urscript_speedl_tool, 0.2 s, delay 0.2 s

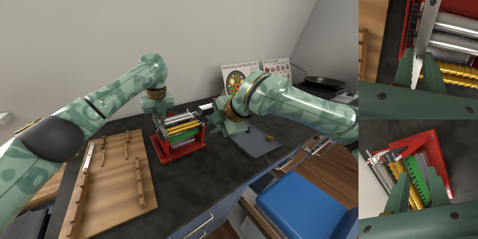R 119 265 341, -24 82 52, 25 57 -79, 26. L -78 288 390, -1 100 1, 89 0 45, 15. Base. Head -12 34. Camera 1348, 0 57 82, 100 0 0

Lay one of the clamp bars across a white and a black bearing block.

speedl(in_tool([0.000, 0.000, 0.000, 0.00, 0.00, 0.00]), a=5) # right
rq_move(194) # right
speedl(in_tool([0.001, 0.000, 0.022, 0.00, 0.00, 0.00]), a=5) # left
rq_move(255) # left
set_base([0.000, 0.000, 0.00])
set_head([0.00, 0.00])
